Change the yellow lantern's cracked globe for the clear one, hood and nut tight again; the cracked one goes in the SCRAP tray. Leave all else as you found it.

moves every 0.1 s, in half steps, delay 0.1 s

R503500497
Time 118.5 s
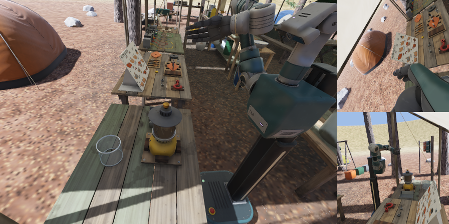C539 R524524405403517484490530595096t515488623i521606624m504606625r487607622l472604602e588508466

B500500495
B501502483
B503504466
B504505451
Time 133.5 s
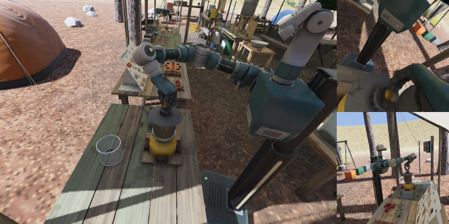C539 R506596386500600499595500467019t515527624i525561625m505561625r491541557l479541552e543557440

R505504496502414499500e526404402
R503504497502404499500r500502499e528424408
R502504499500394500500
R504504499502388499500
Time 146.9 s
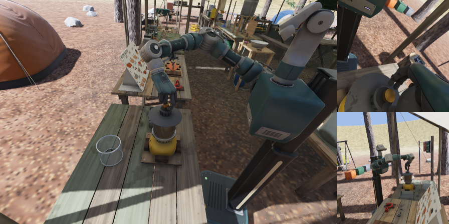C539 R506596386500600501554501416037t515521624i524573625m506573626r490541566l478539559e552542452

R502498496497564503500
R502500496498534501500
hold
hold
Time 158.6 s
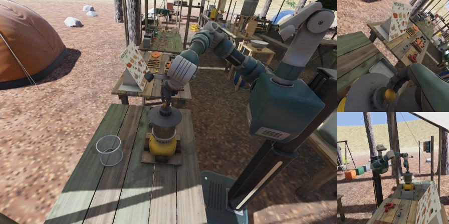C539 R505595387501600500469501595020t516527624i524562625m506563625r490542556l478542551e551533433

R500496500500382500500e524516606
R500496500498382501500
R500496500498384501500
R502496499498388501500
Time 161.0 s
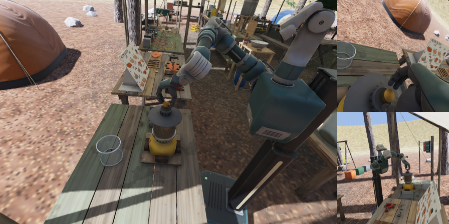C539 R505595387500600499429500570037t515520624i524572625m507573626r490541563l479539557e554531444

R506502498502610499500r500500502l500500502e468534431
R506500498502610499500e473534437
R504502499502610499500e490508436
R503500497500608500500e504486435
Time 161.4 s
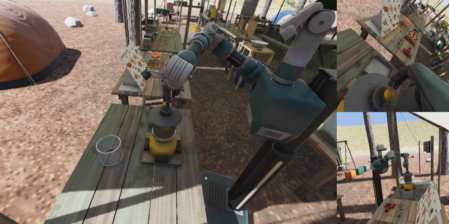C539 R506595387500600500503500600036t515521624i523572625m507573626r490540565l478539559e548536428

R505500496500608500500e507486445
R505500496500608500500e501500463
R503498497498608501500
R502500499498610501500e481534534
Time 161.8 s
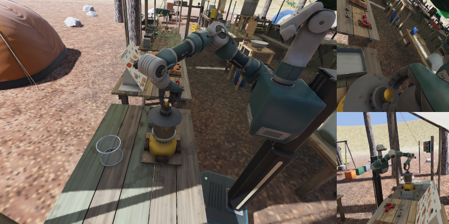C539 R506595386500600500575500566036t515521624i523572625m507573626r490540566l478539559e549534417

R503500500500610500500e476552569
R503500500500610500500e480558593
R503500500498610501500e495538599
R503498500498610501500e514514600
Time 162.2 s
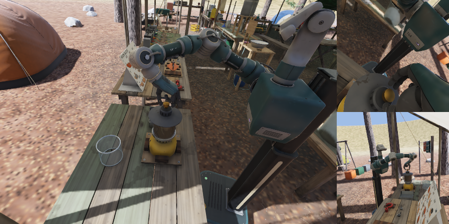C539 R506595386500600501600500491036t515521624i523572625m507573626r490540566l478539559e545543429

R503496497498608501500
R502498496498608501500
R500498497498606501500
R502498499500588503500
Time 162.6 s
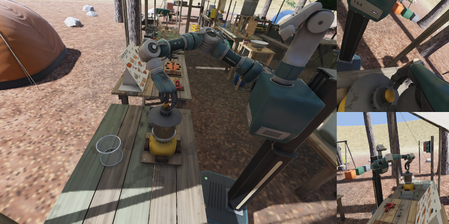C539 R506595386501600501562500422036t515521624i523572625m507573626r490540566l478539559e551542449

R503498497500564503500
R502500496498534501500
R500500497498512501500
hold
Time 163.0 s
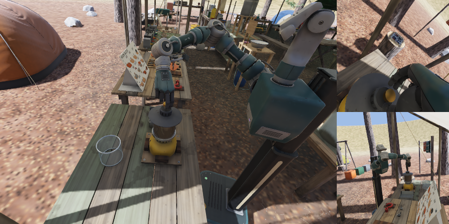C539 R506595386501600500517500402036t515521624i523572625m507573626r490540566l478539559e559536459

hold
Rt500503500i500497500m500496500
Rt500505500i500495500m500494500
Rt500505500
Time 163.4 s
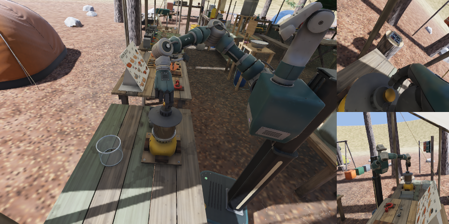C539 R505595386500600500517500401035t515522624i523571625m507572626r490540566l478539559e560535459

Rt500505500i500495500m500494500
Rt500505500i500495500m500494500
Rt500499500i500495500m500494500
Ri500497500m500499499
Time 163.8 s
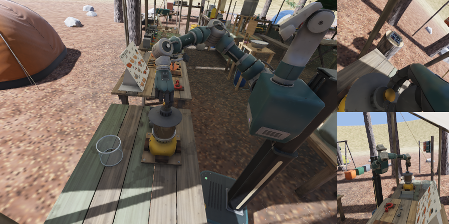C539 R505595386500600500517500401024t515526625i523565625m507565626r490540566l478539559e560535459

Rt501509498i500497499m499496498
Rt501518496i499495498m499494497r500500497l501500498
Rt502522493i499493497m499491496
R502500496500496500500t502520494i499492497r500500497l501501497
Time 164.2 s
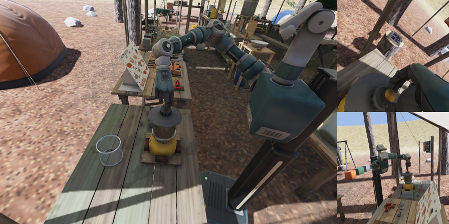C539 R505595386500600500517500401022t515527625i524564625m506564626r490540565l478539559e560536459

R503500495500476500500i499491497m500490496r500500497
R503498495500452500500l501500498
R503500495502422499500t501519494r500500497l500500498
R505500496502398499500
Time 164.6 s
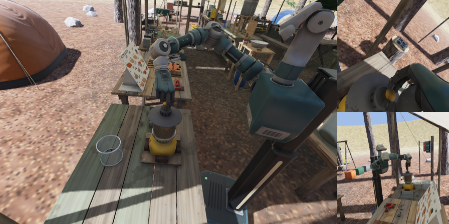C539 R505595386500600499534500406020t516528624i524563625m506563625r490540562l479540556e556538457

R505500496502388499500r500501497l500500498
R506500498500388500500
R506498498500398500500r500501497l500501498
R506500498502408499500e484502423
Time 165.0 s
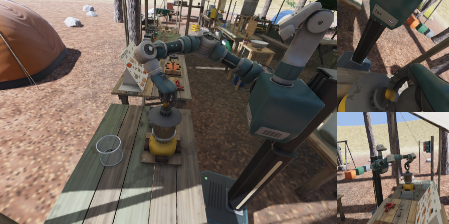C539 R505595386499600499590500457020t516528624i524563625m506563625r490541559l479540553e546546440

R507500497502410499500e507454410
R506500498503404500500t500520494r500501499l500501499e525426400
R506500498503398500500e527440416
R506500501502390499500
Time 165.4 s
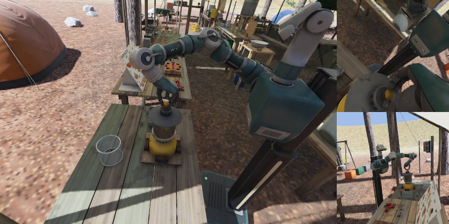C539 R506595386499600499597501524020t516527624i524563625m506562625r490541557l478541552e547538422

R504500502502386499500e506490501
R501500502502386499500e497506531
R501500502500386500500e491516553
R503498500500384500500e492522566
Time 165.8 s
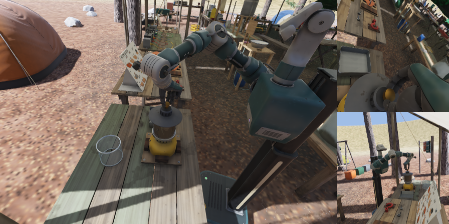C539 R506595387500600499549500587020t516527624i524563625m506562625r490542556l478542551e549534420

R503498500501384502500
R502498499501386502500e529464559
R500496500501386502500e540454565
R500496500501384502500
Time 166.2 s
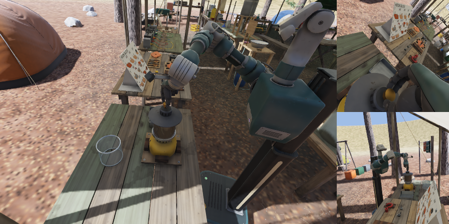C539 R505595387501600500467500595020t516528624i524563625m506563625r490542556l478542551e551533433

R500496500500384500500e523518605
R500496500498384501500
R500496500498386501500t499520494i498492498m500491497r499501499
R500494500498388501500
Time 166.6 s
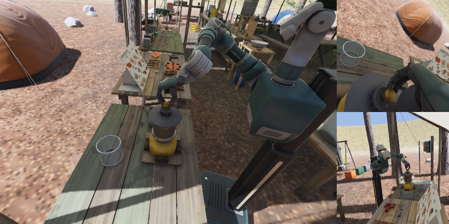C539 R505595386501600500407501538020t516528624i524563625m506563625r490542556l478542551e557534453

R499492498500392503500
R499492498500410503500
R500494497498436501500
R501494494498464501500
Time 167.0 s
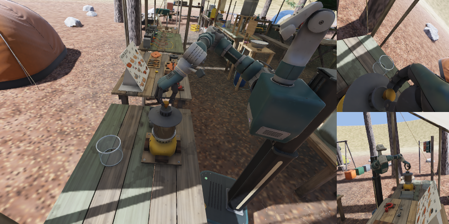C539 R505594387500600501407501464020t514528624i524563625m506564626r489543556l478542551e562544470

R502496496
hold
hold
hold
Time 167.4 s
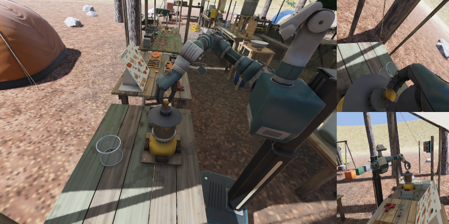C539 R505594386500600500414500449020t514528624i524563625m506564626r489543556l478542551e563547472

R503470497
R498442501500502500500e509472492
R477436516500512500500
R452450536502522499500
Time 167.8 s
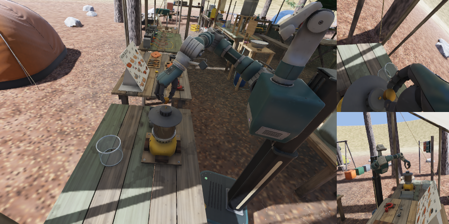C539 R505588387500600500413500450020t514528624i524563625m506564626r489543556l478542551e564544472

R432472552500530500500
R424492562500536500500
R421500564500538500500
R421500561501538502500
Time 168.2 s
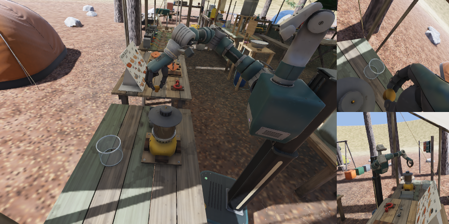C539 R492581398500600500405500469020t514528624i524563625m506564626r489543556l478542551e564542471

R421504561501536502500e485498481
R422510563501536502500
R424520562501536502500
R427538556501536502500
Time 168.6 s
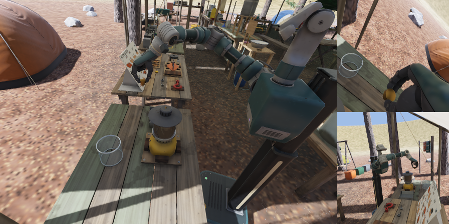C539 R474582412500600500400500496020t514528624i524563625m506564626r489543556l478542551e561542467

R436560549501530502500t502519494m500489495
R449578539501524502500
R465592526501518502500
R479598515501512502500
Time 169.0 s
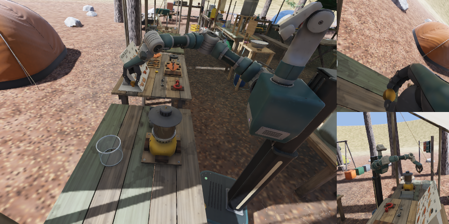C539 R461594424500600500402500519020t514528624i524563625m507564626r489543556l478542551e555549463

R491602505
R498602501
R502588499
R502566496
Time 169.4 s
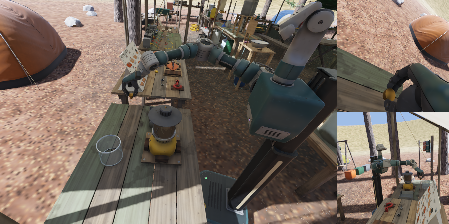C539 R457616427500600500403500524020t514528624i524563625m507564626r489543556l478542551e552559463

R503534495
hold
hold
hold
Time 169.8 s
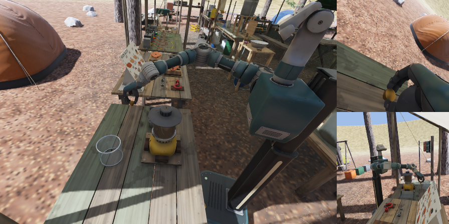C539 R457626427500600500403500524020t514528624i524563625m507564626r489543556l478542551e551563463

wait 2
R500502497
R500510497e500510497
R503524497t503519494e499524498
R503534497e499536498
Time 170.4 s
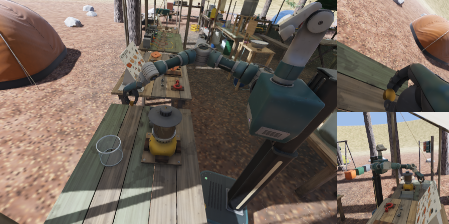C539 R457627427500600500403500524020t514528624i524563625m507564626r489543556l478542551e551564463

R502544499e499544498
R500548497e497548497
R502544496e499546498
R503538497e499542498
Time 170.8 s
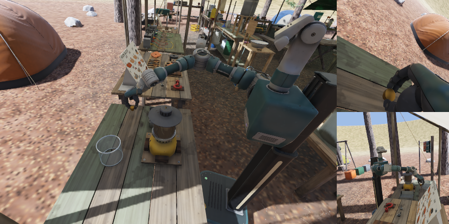C539 R457636427500600500403500524020t516528624i524564625m507563626r489543556l478542551e551572463

R503538497e499544498
R502538499e499544498
R502540499e499544498
R502540499e499544498
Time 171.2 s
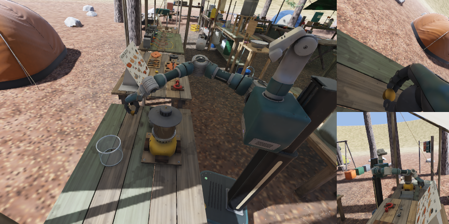C539 R457645427500600500403500524020t516528624i524564625m507563626r489543556l478542551e551581463

R500540497e499544498
R500532497e499538498
R503528497e499534498
R503532497e499538498
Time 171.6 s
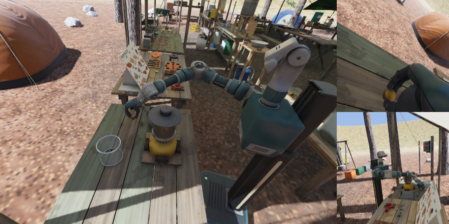C539 R457653427500600500403500524020t516528624i524564625m507563626r489543556l478542551e551590463

R502538499t500519494e499542498
R500538497e499542498
R502534496e499538498
R503526497e499532498
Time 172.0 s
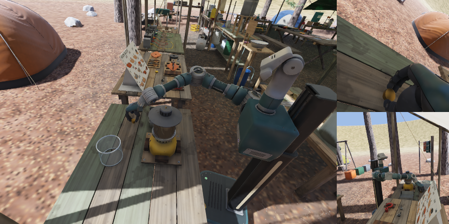C539 R457661427500600500403500524020t515528624i524563625m507563626r489543556l478542551e551598463

R502516499e502526499
hold
hold
hold
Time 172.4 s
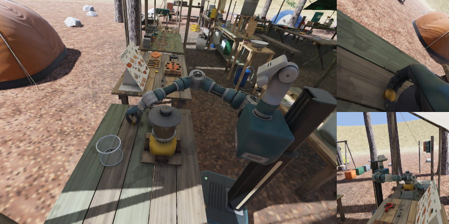C539 R457666427500600500403500524020t515528624i524563625m507564626r489543556l478542551e551603463

hold
hold
R503506497500500503500
R503512497501500504500
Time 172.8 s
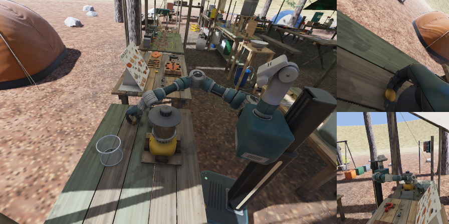C539 R457665427500600500403500524020t515528624i524563625m507564626r489543556l478542551e551602463

R503516497502500506500
R503516497502500506500
R505516496502500506500
R503514497502500506500
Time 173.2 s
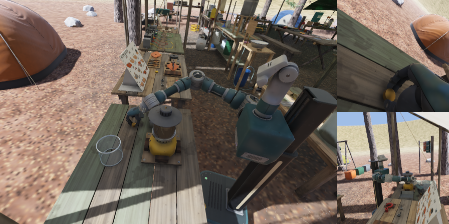C539 R458669427496600501403496524020t515528624i524563625m507564626r489543556l478542551e552604464

R503510497
hold
hold
Rt501509498i499495499m499495498
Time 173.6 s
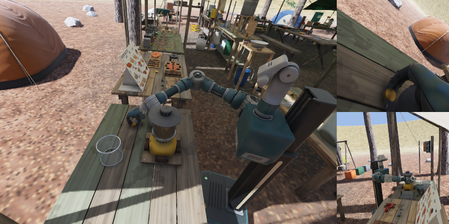C539 R458669427493600502403493524020t515528624i524563625m507564626r489543556l478542551e552604465

R502508499t500500501i500499500m500499500
Rt500499500i500501500m500501500
Rt500499500i500502500m501502500
Rt500499499i500503500m500502500
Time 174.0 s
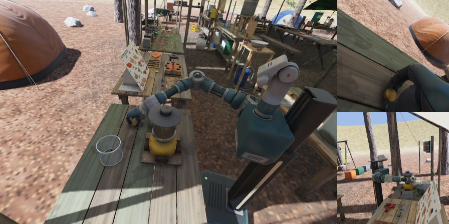C539 R458670427494600502403493524024t515526625i524565625m507565626r489543556l478542551e552604464

Rt500498500i500503500m500503500
Rt500491500i500508500m500510500r500499504l501498502
R502494499t500487500i500513500m500514499l500499503
R502474499t500483500i500517500m499517499r500498507l501498505
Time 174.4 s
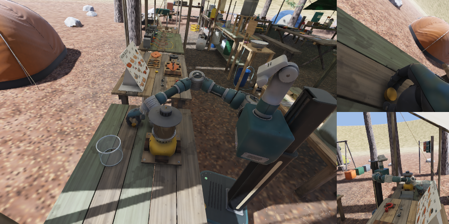C539 R458670427494600502403493524035t515522624i524571626m507572626r490542558l478541552e552604464

R502448499t500482500i500518500m499517500l500500504
R502418499t500484500i500517500m499516500r500500504
R502398499r500500502l500500502
R502390499r500500502
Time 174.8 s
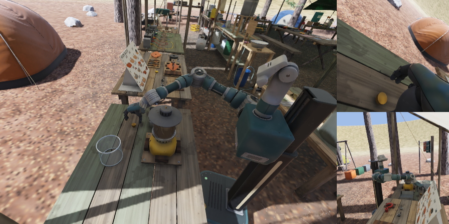C539 R458657427494600502403493524076t515501625i524593626m506592626r490541563l478540557e553600465

R502390499
R500390497r500500502l501500501
R500390497
R503390497
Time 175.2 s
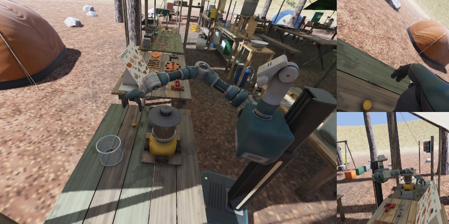C539 R458634427493600502403493524083t515498624i524595626m506595625r490541565l478540558e555589464

R505390496l500499501
R512394490496500501500
R525398480488500502500
R545414469477500503500
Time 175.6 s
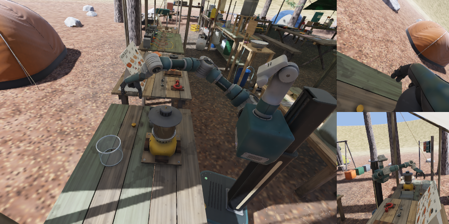C539 R459611425493600500403493524083t515498624i524595626m506595625r490541566l478539559e557580460

R560430459468500505500
R566452454464500506500e537488542
R568468450464500506500
R568476448463500505500
